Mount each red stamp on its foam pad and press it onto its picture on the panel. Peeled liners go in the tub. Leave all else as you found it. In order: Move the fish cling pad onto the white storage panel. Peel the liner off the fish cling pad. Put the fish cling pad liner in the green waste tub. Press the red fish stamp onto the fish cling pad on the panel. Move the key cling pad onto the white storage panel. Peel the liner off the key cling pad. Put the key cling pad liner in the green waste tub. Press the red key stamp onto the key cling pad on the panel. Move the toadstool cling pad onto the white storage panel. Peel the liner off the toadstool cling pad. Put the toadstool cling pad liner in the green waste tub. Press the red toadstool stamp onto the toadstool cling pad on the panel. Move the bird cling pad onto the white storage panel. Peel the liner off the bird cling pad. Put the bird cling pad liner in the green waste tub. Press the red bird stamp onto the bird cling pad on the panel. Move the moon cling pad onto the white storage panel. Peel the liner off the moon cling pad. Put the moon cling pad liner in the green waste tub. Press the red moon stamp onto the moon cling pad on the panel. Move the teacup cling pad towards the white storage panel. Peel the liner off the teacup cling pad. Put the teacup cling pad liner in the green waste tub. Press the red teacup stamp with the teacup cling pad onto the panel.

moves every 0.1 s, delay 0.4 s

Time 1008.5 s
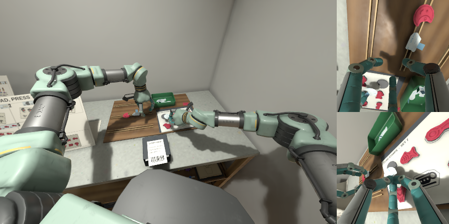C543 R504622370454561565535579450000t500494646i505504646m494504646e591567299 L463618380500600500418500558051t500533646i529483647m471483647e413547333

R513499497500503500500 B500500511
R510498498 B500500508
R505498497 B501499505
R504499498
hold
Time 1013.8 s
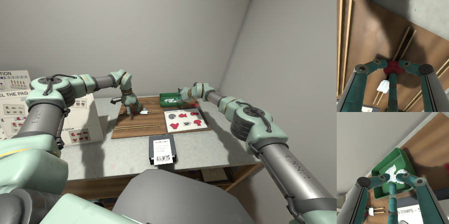C543 R518617415460562568532579447017t500484646i514509647m486508647e562568308 L440629389500600500415500553029t500523647i520489647m481489647e405554329

Lt500495497i493504496m507504497
Lt500492496i489507494m511506495
Lt500491496i487508494m512507495
hold
hold
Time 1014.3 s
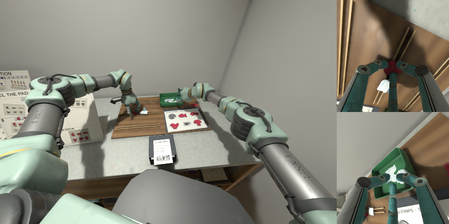C543 R518617415460562568532579447018t500484646i514509647m485509647e562568308 L440629389499600500415499552024t500518647i518489647m481489647e405554329

hold
R504493491 L501492498500501500500
R507487485t500502500i498498500m503498500 L502483498500503500500
R510479474500498500500t500503499i496497498m504497498 L506472498500507500500t500492496i489506494m510505495
R509476463499496498500t500502500i498498500m502498500 L513465496500513500500t500493497i491505495m508504496
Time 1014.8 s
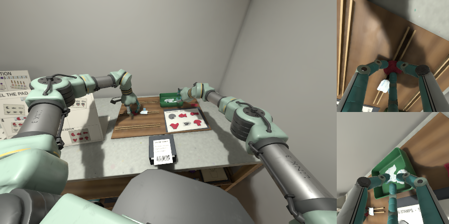C543 R518617415460562568532579447018t500484646i514509647m485509647e562569308 L440629389500600500415500552024t500518647i518490647m482490647e405554329

R502475449497493496500t500502499i497498498m504498498 L528467494500522500500
R493478439495490494500t500500501i500500501m500500501 L544474492500530500500
R486480431493487493500t500502500i497499499m503498499 L557484491500538500500
R483481428492485491500t500505498i494497497m506496497 L564492490500543500500
R482481427492484490500t500500501i501501501m499501501 L566497489500546500500
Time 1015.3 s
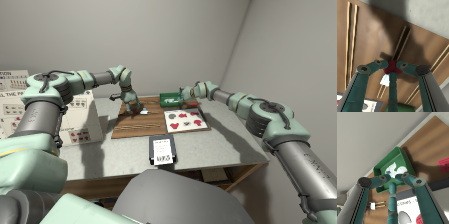C543 R520612409459562567533578447011t500486646i512507646m488507646e574561306 L441623389500600500418500558024t500518647i518490647m482490647e405550329

R481481427491482489500t500498501 L566498489500546500500
R481481427491481488500 L565499489500547500500
R481480427490480488500i502501501e500464490 L565499489500546500500
R480480427490480488500 L565501489500544500500
R480480427490480488500 L563502489500540499500i490506495m509505495
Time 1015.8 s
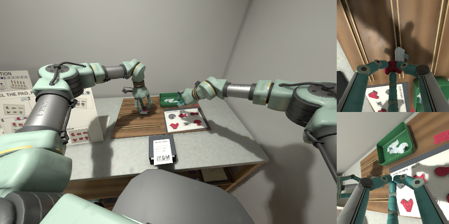C543 R516604383456571555550570448003t500489645i508505644m492504644e588543301 L463616386500600500458500591024t500518647i518489647m482490647e416545333

R480481427491481488500 L557504490500534499500t500492497i488507495m511506495
R480480427491482489500 L549506492500527499500t500493497i491506496m508505496
R480481428491483490500 L539506493501518500500
R480481430492484491500 L529505494501512500500
R482483436493487492500 L518503496
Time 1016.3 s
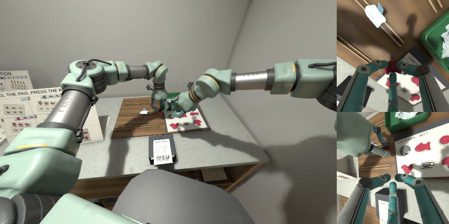C543 R508597353457584533573554457012t500486647i512507647m488507647e589527296 L489617382499600500522500598024t500518647i518489647m482490647e435545338

R484485443495489493500 L509501498500503499500
R488488455496493495500e487483495
R491491466497495497500e491487496
R495494479498497499500
hold
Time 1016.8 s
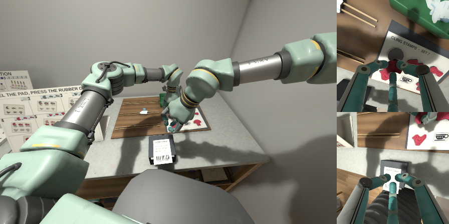C543 R500590324465592514588538471012t500486647i512507647m488507647e584515292 L505619379500600500548500588024t500518647i518490647m482490647e448546340

R499498495
hold
hold
hold
hold
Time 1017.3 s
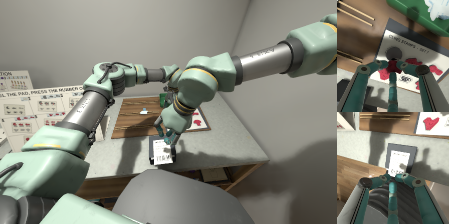C543 R497587311468594508591533476012t500486647i512507647m488507647e580509290 L506620380501600500548500587024t500518647i518490647m482490647e449547340

R500499500 L499498498
R500500501 L499498499
hold
hold
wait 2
L498500503
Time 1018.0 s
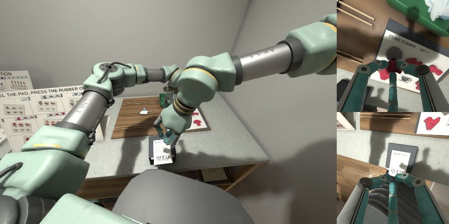C543 R496587311468594508591533476012t500486647i512507647m488507647e580509290 L506620379501600500548500588024t500518647i518490647m482490647e448547340

L496502508500499501500
L494508512
L495513513500498500500
L496517509500498500500
L498518505
L499515501501499500500
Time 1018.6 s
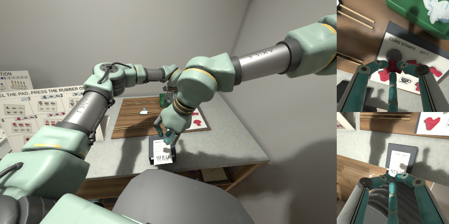C543 R496587311468594508591533476012t500486647i512507647m488507647e580509291 L505620381500600500548500588024t500518647i518490647m482490647e449547340

L499512499
L500507498
L500505498
L500504498
L500504498
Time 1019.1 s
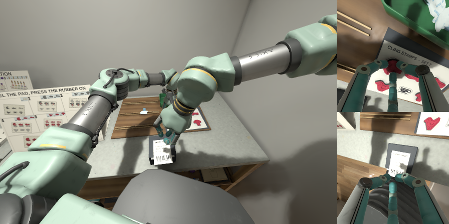C543 R496587311468594508591533476012t500486647i512507647m488507647e580509290 L504627385500600500546500589024t500518647i518490647m482490647e451552340

hold
Lt500492496i489506494m510505495
Lt500491496i488507494m511506495
Li487507494m512506495
hold
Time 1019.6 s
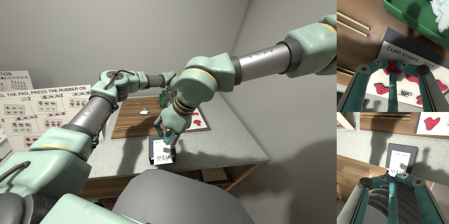C543 R496587311468594508591533476012t500486647i512507647m488507647e580509291 L504629385500600500546499589024t500518647i518490647m482490647e451554340

hold
L500497498500498500500
L500492498500495500500
L500488498500487500500
L501486498500478500500t500493497i491505495m508505496
L501486498500468500500
L502487498500461500500
L502488498500457500500i491506496
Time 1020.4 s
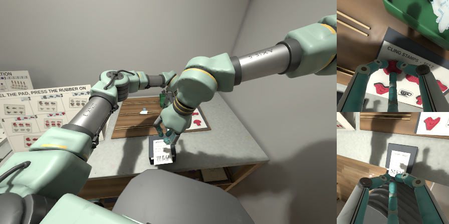C543 R496587311468594508591533476012t500486647i512507647m488507647e580509291 L504629385500600500544500590024t500518647i518490647m482490647e451554340

L502489498500455501500i490506496m510505496
L502490498500454501500t500491497i488507495m511506495
L503490497500454501500t500491496i487507494m512506494
L504490497500455500500
L505491497501457500500
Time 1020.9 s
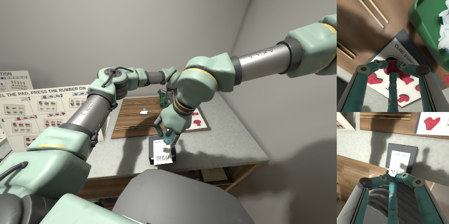C543 R496587311468594508591533476012t500486647i512507647m488507647e580509291 L504624385500600500502500600024t500518647i518489647m482490647e450551340

L506492496501462500500
L507495496500469500500
L506496496500480500500
Lt500492497i489507495m510506495
Lt500494497i491506495m508505496
